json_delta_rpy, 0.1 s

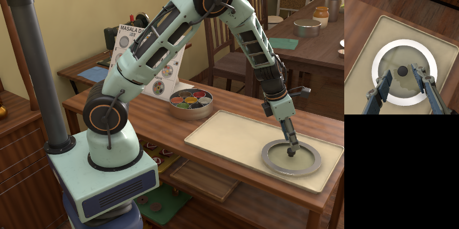R 581 -135 936, 31 -17 -94, -49 -87 0, 50. Base. Camera -225 -736 1617, 44 74 -51, 84 -54 -6

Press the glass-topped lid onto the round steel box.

{"arm": {"position": {"x": -0.3, "y": 0.2, "z": -6.3}}}
